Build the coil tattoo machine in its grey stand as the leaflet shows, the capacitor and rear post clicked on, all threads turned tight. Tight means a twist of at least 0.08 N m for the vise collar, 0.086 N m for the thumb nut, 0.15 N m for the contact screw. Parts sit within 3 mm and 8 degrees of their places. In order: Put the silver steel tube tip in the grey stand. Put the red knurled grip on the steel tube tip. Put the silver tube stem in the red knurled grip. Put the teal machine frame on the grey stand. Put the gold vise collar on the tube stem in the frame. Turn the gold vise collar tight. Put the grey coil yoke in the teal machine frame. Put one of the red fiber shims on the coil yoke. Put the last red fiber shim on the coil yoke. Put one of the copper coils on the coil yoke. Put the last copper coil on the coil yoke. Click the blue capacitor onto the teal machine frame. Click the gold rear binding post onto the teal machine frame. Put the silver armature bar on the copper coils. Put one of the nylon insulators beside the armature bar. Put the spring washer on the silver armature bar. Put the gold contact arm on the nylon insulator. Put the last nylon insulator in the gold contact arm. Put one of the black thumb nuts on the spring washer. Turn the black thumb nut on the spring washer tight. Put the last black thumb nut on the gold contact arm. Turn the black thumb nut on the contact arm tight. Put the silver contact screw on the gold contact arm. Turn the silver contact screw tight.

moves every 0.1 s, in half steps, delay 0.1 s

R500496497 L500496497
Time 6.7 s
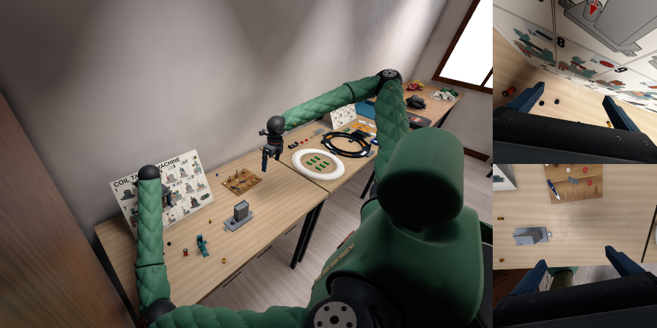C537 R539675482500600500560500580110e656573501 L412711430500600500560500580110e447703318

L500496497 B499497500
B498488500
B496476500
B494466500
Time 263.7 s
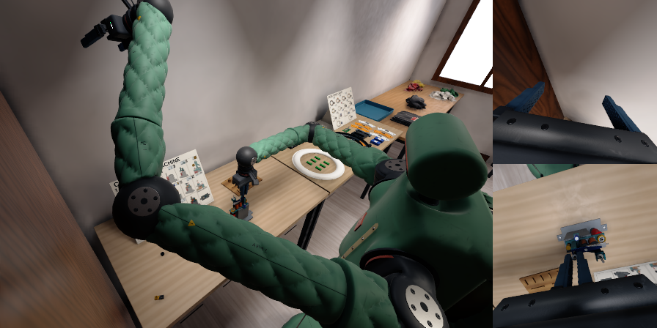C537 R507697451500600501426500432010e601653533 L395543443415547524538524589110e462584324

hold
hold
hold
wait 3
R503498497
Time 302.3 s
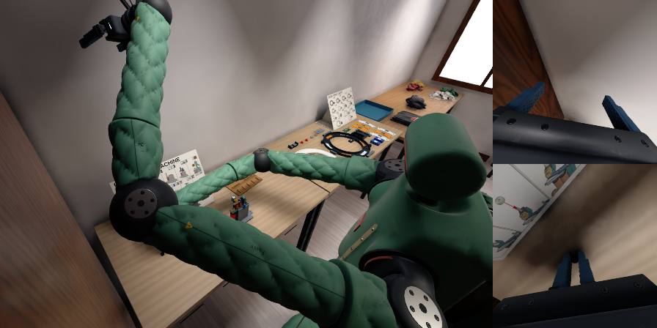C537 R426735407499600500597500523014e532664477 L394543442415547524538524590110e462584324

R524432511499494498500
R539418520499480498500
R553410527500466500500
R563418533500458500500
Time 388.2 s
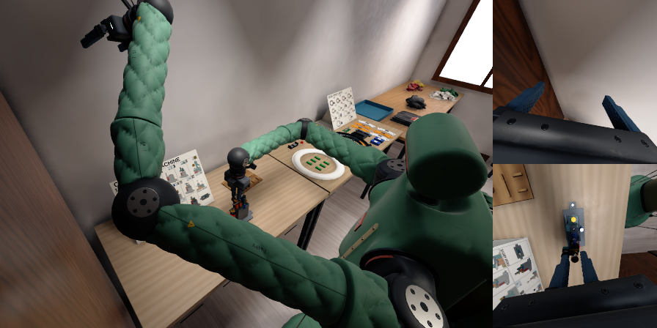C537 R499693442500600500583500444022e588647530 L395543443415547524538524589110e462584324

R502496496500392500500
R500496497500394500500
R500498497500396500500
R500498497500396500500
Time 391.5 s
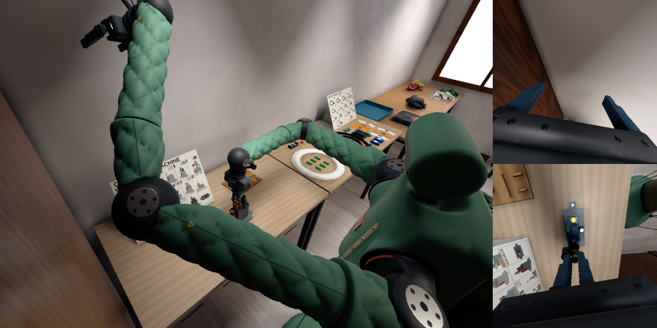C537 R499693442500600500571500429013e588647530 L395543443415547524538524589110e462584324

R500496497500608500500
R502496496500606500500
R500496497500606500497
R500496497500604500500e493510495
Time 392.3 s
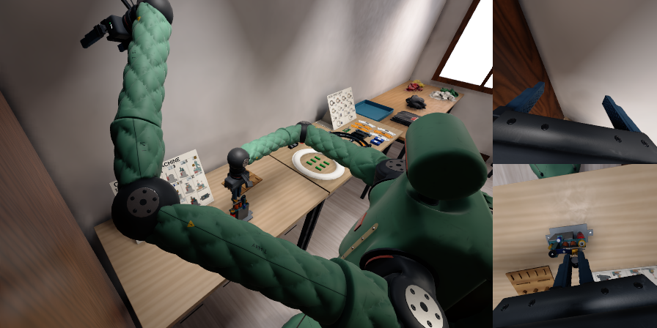C537 R499693442500600500426500433013e588651529 L395543443415547524538524589110e462584324

R502496499500606500500e497514497
R502496496500606500497
R502496496500604500497
R500496497502576499500
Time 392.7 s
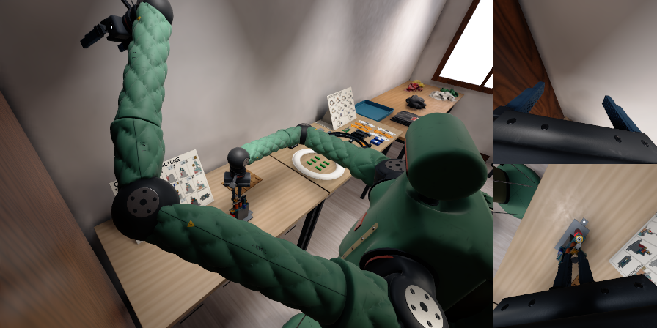C537 R499693442500600500400500508013e589654529 L395543443415547524538524589110e462584324

R500496497502528499500
hold
hold
R500496497500502500509
R500496497500494500500
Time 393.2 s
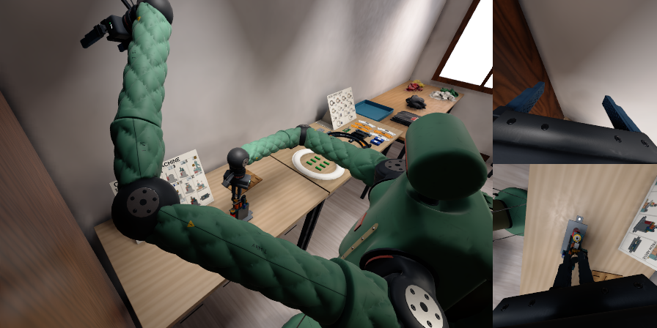C537 R499693442500600500405500530013e588655528 L395543443415547524538524589110e462584324

R502496496501456502500e498494501
R502496496500414500500
R502496499500396500500
R502498499500394500500
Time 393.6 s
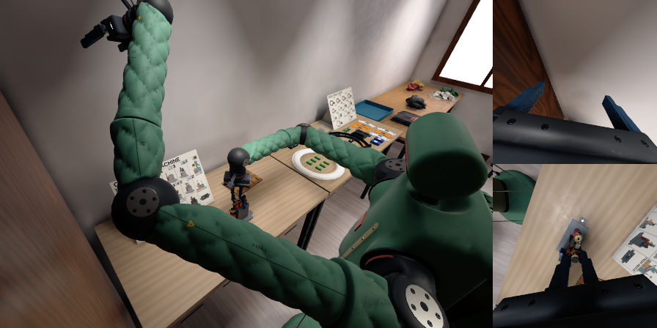C537 R499693442500600500400500498022e588654528 L395543443415546524538524589110e462584324

R500498497500392500500
R502496496500392500500e496490501
R502496496500394500500
R502496496500394500500
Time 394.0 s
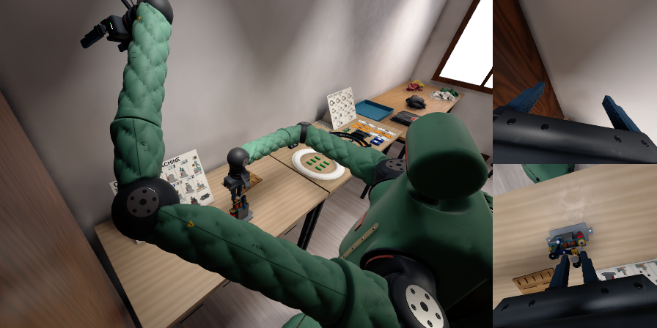C537 R499693442500600500433500426022e589651529 L395543443415547524538524589110e462584324

R500496497500396500500
R500498497500394500500e494490499
R502498496500396500500
R502496496500394500500
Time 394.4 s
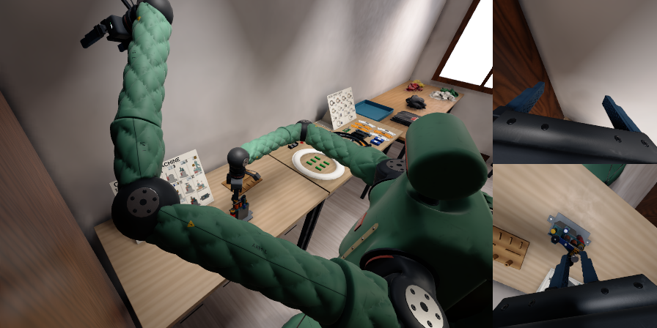C537 R499693442500600500507500400022e588649529 L395543443415547524538524589110e462584324

R500496497500396500500
R500496497500394500500
R500498497500392500500e493492498
R502498496500394500500
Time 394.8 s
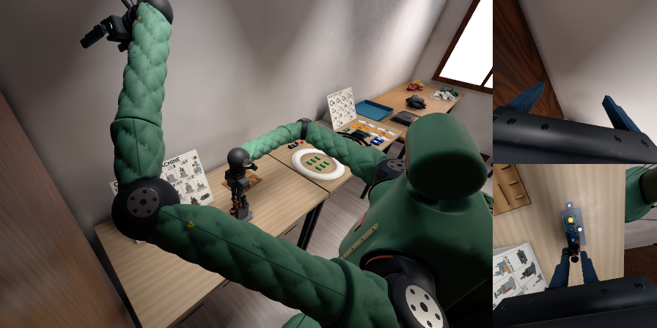C537 R499693442500600500577500436022e588647530 L395543443415547524538524589110e462584324

R503496497500396500500
R502496499500394500500
R500496497500394500500
R500496497500394500500e492492496
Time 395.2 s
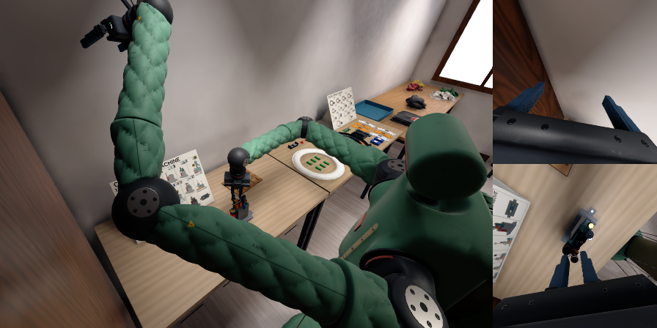C537 R499693442500600500599500511022e589645530 L395543443415547524538524589110e462584324

R502498496500394500500
R502498496500394500500
R500496497500396500500
R500496497502394499500
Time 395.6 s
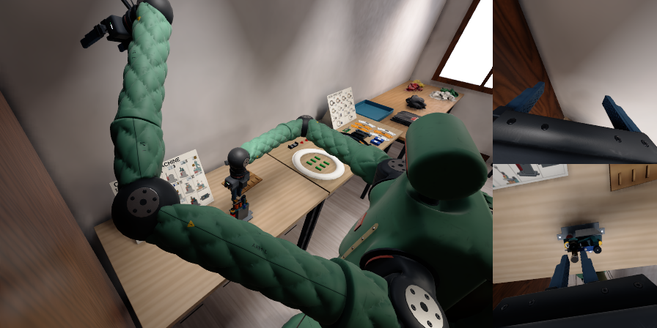C537 R499693442500600500560500580022e589643530 L395543443415547524538524589110e462584324

R502496496502392499500e489492496
R502496496500396500500
R500498497500398500500
R500498497500426500500
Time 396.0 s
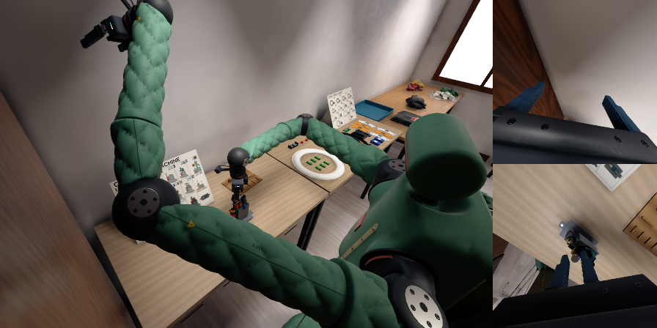C537 R499693442500600500473500596022e588641530 L394543443415547524538524589110e462584324

R500496497500470500500
hold
hold
R502498496500500500488
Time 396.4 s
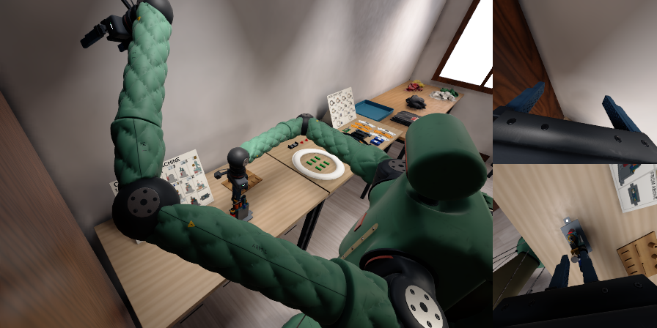C537 R499693442500600500452500588022e588641530 L395543443415547524538524589110e462584324

R502498496500506500500
R500498497500544500500
R500498497500586500500e496504498
R502496496501604502500
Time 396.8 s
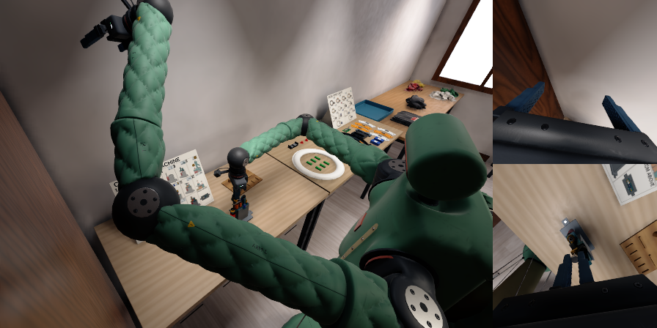C537 R499693442500600500473500596013e588641530 L395543443415547524538524589110e462584324

R502496496503608500497
R500496497500604500497
R502496499500606500497
R503496497500604500506
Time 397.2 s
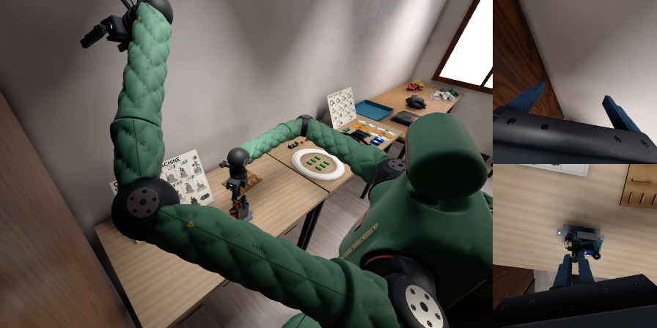C537 R499693442500600500552500586013e588642530 L394543443415547524538524589110e462584324

R502496496500606500500e495512497
R502496496500606500500
R502496496500606500500
R500496497500608500500
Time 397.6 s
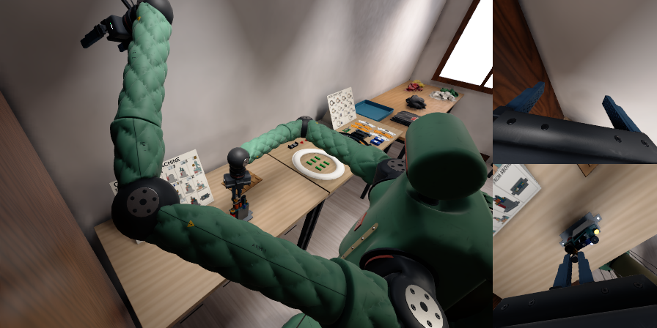C537 R499693442500600500598500522013e589644530 L395543443415547524538524589110e462584324

R500496497500604500500e495508497
R500496497500606500500
R502496496501606502500
R502496496501606502500
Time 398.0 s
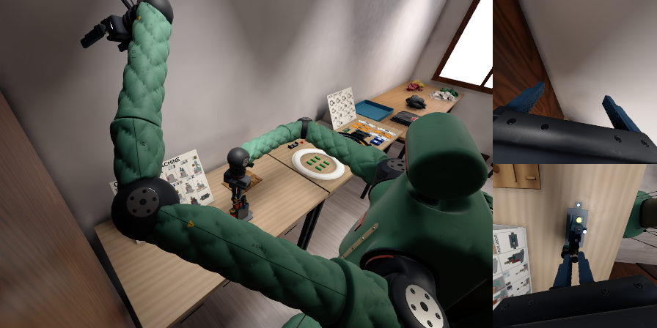C537 R499693442500600500583500445013e589646530 L395543443415547524538524589110e462584324

R500496497500606500500
R500496497500606500500e495512497
R500496497500606500500
R500496497500606500500
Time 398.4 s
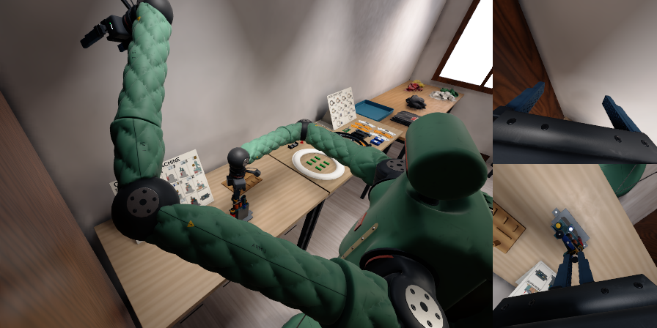C537 R499693442500600500518500402013e589648530 L395543443415547524538524589110e462584324

R502496496500606500500
R502496496502606499500e495512497
R502496496502606499500
R500496497500606500500
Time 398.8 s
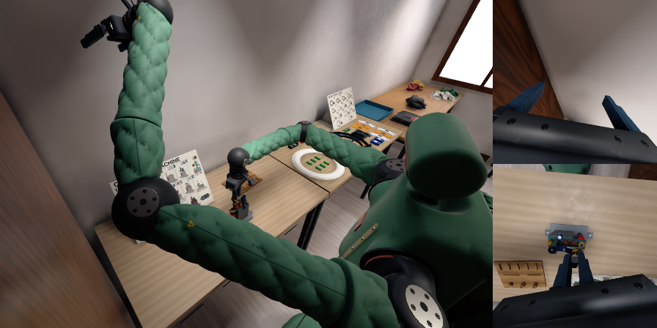C537 R499693442500600500441500419013e589651529 L395543443415547524538524589110e462584324

R500496497500606500500
R502496499500606500500e492510494
R502496496501606502500
R502496496500604500500
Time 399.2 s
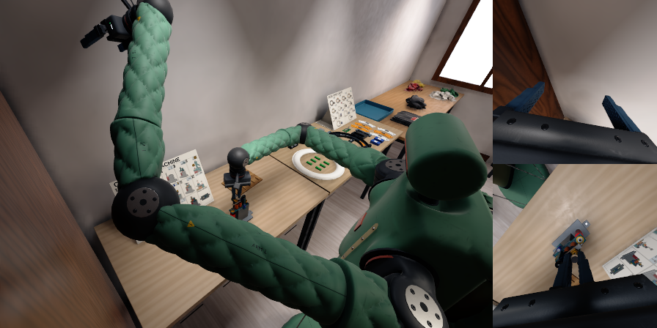C537 R499693442500600500401500488013e589653529 L395543443415547524538524589110e462584324

R500496497500572500500
R502496499502530499500
hold
R502496496500500500500
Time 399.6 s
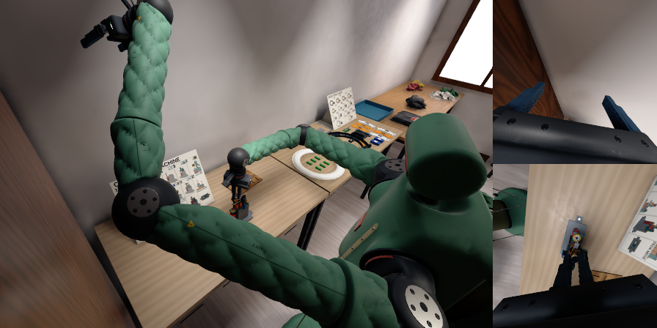C537 R499693442500600500405500530013e589655528 L395543443415547524538524589110e462584324

R502496496500500500510
R500496497500500500509
hold
R500496497500470500500
R502496496500424500500
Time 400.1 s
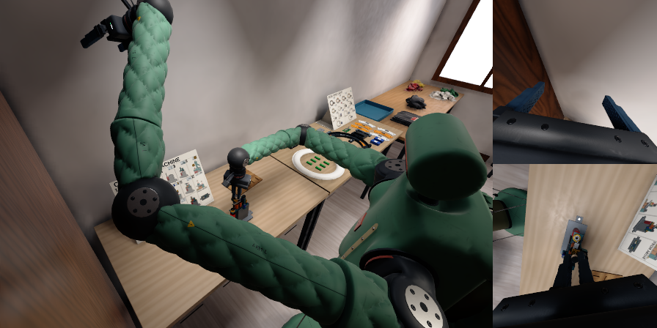C537 R499693442500600500405500530013e589655528 L395543443415547524538524589110e462584324

R502496496500400500500e494488499
R500496497500394500500
R500496497500396500500
R502498496500392500500
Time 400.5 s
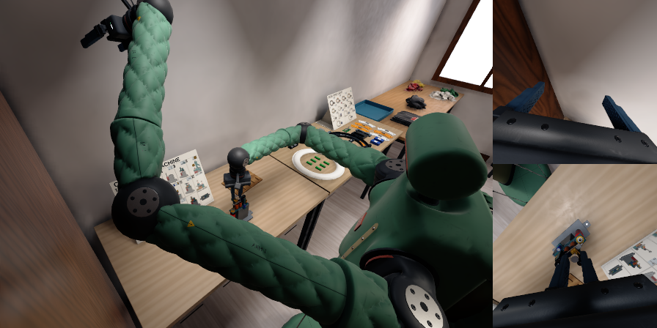C537 R499693442500600500407500464022e589652529 L395543443415547524538524589110e462584324

R503498497500392500500
R502496499500394500500e494488499
R500496497500396500500
R502496496500394500500
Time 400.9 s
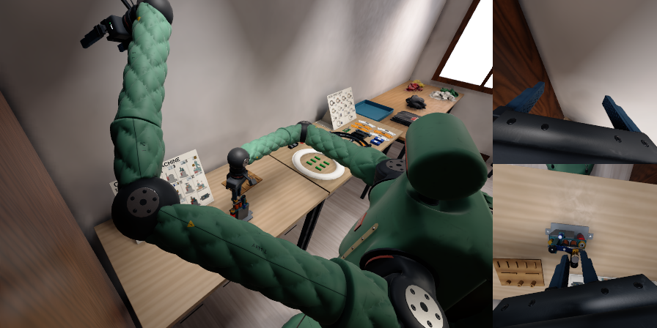C537 R499693442500600500471500404022e589649529 L395543443415547524538524589110e462584324

R502498496500394500500
R500496497500396500500
R500496497500392500500e494490499
R500496497500394500500
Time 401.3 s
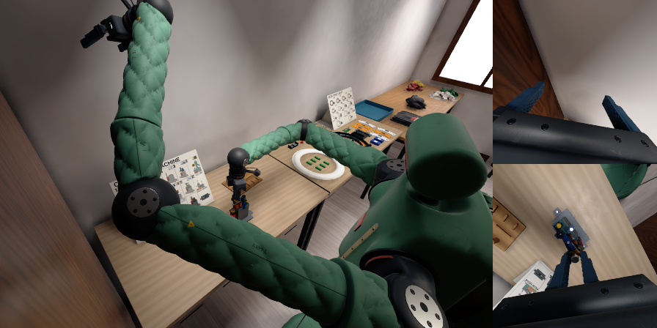C537 R499693442500600500541500409022e588648530 L395543443415547524538524589110e462584324

R502498496500396500500
R502498496500394500500
R500496497500396500500
R500496497500396500500e493490498
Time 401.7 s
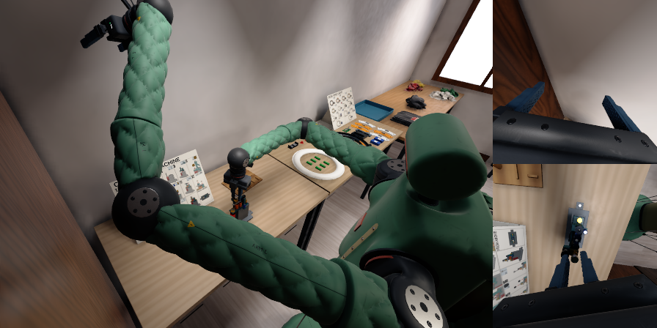C537 R499693442500600500594500467022e588646530 L395543443415547524538524589110e462584324

R500496497500396500500
R502496496500396500500
R502498496500394500500
R500498497500392500500
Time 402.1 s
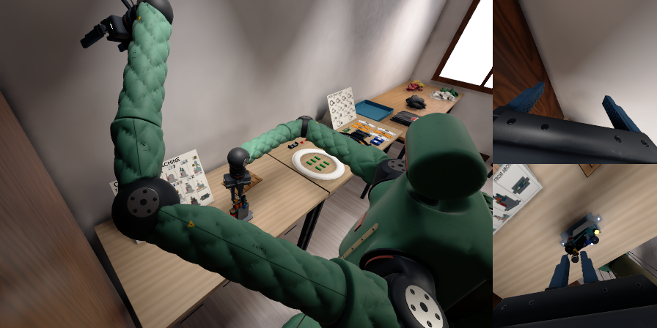C537 R499693442500600500590500544022e588644530 L395543443415547524538524589110e462584324

R500498497500394500500
R503496497502394499500e493492498
R503496497502396499500
R500496497500394500500
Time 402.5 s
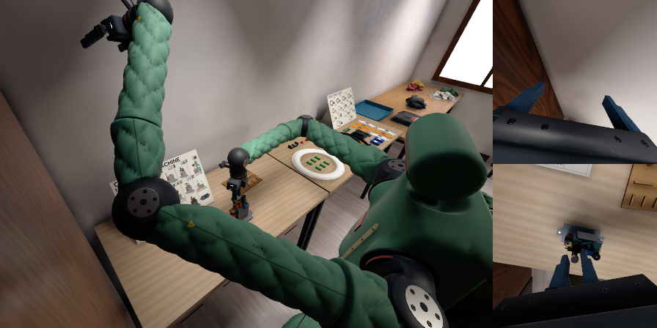C537 R499693442500600500520500598022e588641530 L395543443415547524538524589110e462584324

R500498497500394500500
R500496497500412500478
R502498496500456500500
R502498496500488500500
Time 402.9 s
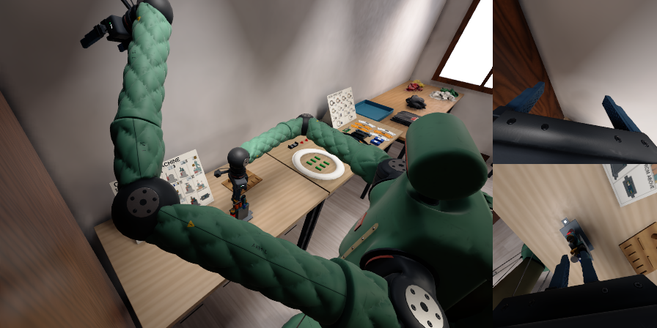C537 R499693442500600500457500590022e589641530 L395543443415547524538524589110e462584324

hold
hold
hold
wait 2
R500498497500546500500e491500495
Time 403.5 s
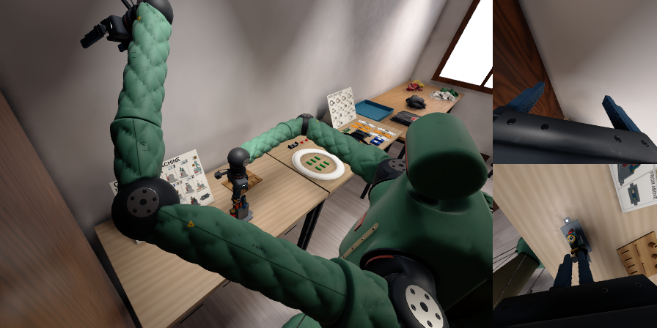C537 R499693442500600500452500588012e589641530 L395543443415547524538524589110e462584324

R500498497500590500500
R500498497500604500500
R500498497500606500500
R500498497500608500500
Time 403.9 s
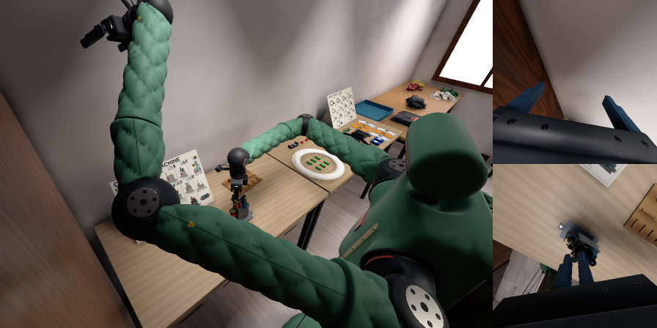C537 R499693442500600500514500599012e588641530 L395543442415547524538524589110e462584324

R502498496500608500500e495510497
R502498496501606502500
R500498497501604502500
R500498497500582500500
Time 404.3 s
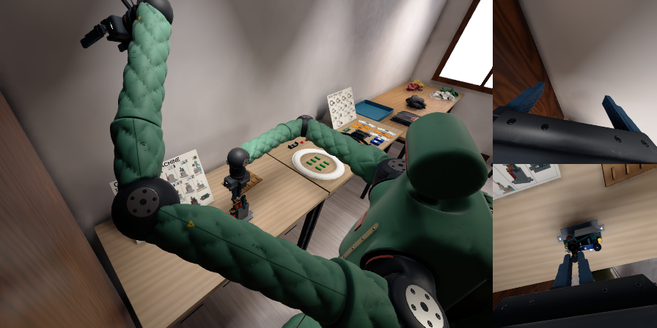C537 R499693442500600501582500557012e588643530 L395543443415547524538524589110e462584324

R500498497500558500500
R503498497501550502500
R503498497501548502500
R500498497500548500500
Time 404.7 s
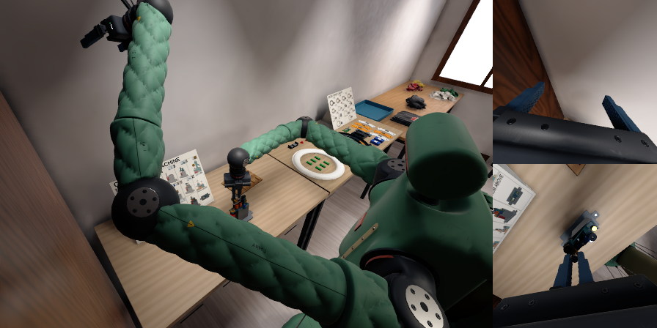C537 R499693442500600500599500515012e588645530 L395543443415547524538524589110e462584324

R500498497500548500500e496506498
R500496497501548502500
R500496497501548502500
R500496497500546500500
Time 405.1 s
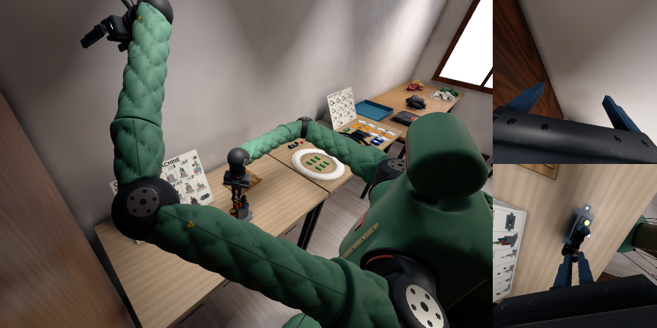C537 R499693442500600500596500473012e588645530 L395543443415547524538524589110e462584324

R500496497500548500500
R500496497501548502500
R502496496501548502500
R502496496501548502500e497504500
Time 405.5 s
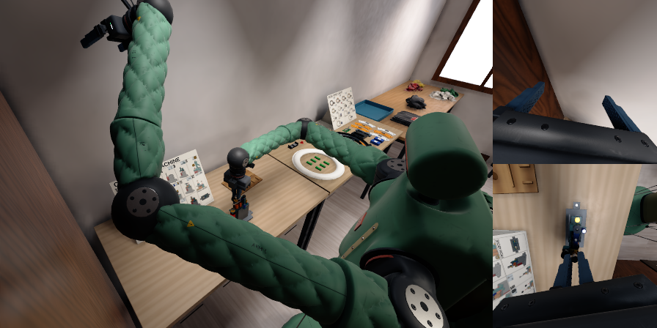C537 R499693442500600500583500444012e588647530 L395543443415547524538524589110e462584324

R500496497500546500500
R500496497500536500500
R500498497500498500500
L502498496
